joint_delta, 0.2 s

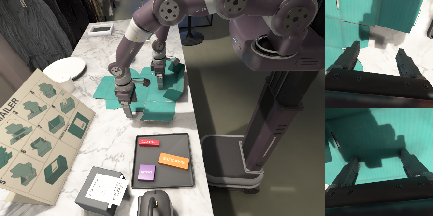R joints -20 61 31 66 0 21 20, 464 -40 15, 1 0 -100, -1 100 0, 92. L joints 2 73 9 60 2 39 -5, 569 201 63, -1 -2 -100, 2 100 -2, 81. Torso joints 939. Base. Camera 325 761 663, 13 -68 -73, -99 -10 -8

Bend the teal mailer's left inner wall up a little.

R501509501495506495494500 L456543491458523502526509 B500500500
